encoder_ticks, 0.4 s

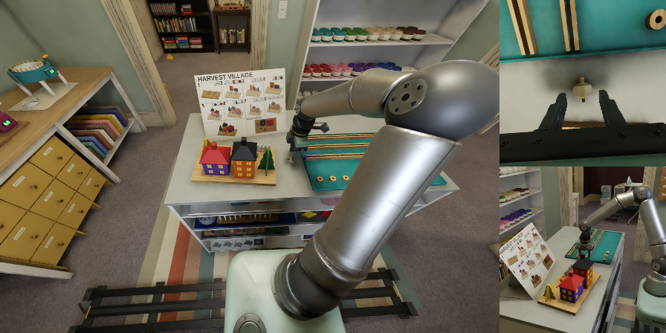R joints 39 24 39 111 -19 52 98, 498 -59 55, 0 0 -100, -100 -2 0, 46. Torso joints 485. Base. Head -2 51. Camera 7 148 590, 62 -2 -78, -3 -100 0
2494,2318,2490,3306,1836,2639,3157,46,485,0,0,2048,2028,2634

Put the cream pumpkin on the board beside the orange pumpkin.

2484,2355,2483,3327,1796,2593,3192,46,485,0,0,2048,2027,2634
